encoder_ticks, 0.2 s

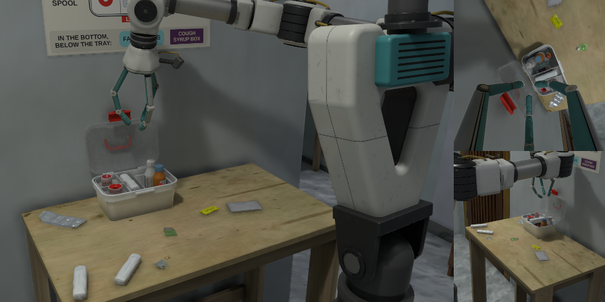R joints 100 3 -81 70 -107 93 125, 641 139 222, 28 -2 -96, -48 86 -15, 31, tips 0 -22 199, 19 10 200, -19 10 200. Torso joints 249. Base. Camera -397 578 558, 78 -53 -35, -55 -83 3
3180,2085,1123,2841,836,3107,3465,31,0,-22,199,19,10,200,-19,10,200,249,0,0,2048

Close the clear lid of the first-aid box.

3209,2046,1122,2757,795,3073,3452,31,0,-22,199,19,11,200,-19,10,200,249,0,0,2048
